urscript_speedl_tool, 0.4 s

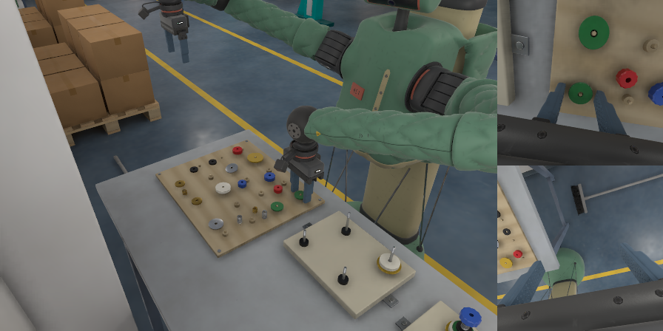R -239 407 1179, 0 100 0, -51 0 86, 110. L 120 647 759, 0 100 0, -51 0 86, 43. Camera 1497, -2 59 81, 100 3 0

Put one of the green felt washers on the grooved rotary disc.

speedl(in_tool([0.000, 0.000, 0.000, 0.00, 0.00, 0.00]), a=5) # right
rq_move(0) # right
speedl(in_tool([0.000, 0.001, 0.002, 0.00, 0.00, 0.00]), a=5) # left
rq_move(188) # left
